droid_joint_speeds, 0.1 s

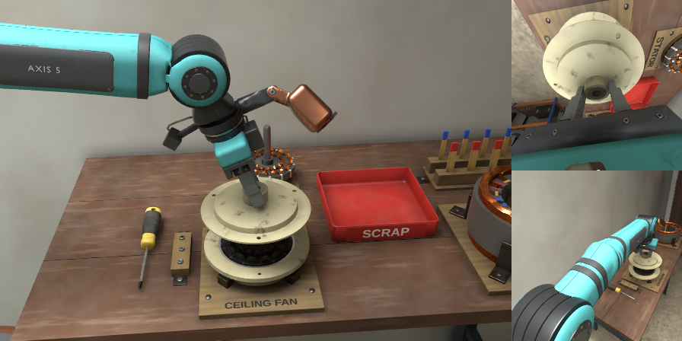R joints -25 -5 104 0 61 0, 621 267 160, 30 15 -94, -43 90 0, 41. Camera 841 -394 639, -26 80 -53, 95 30 -3

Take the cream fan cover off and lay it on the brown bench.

[-0.09, -0.04, -0.03, 0.03, 0.09, -0.09, 0.72]
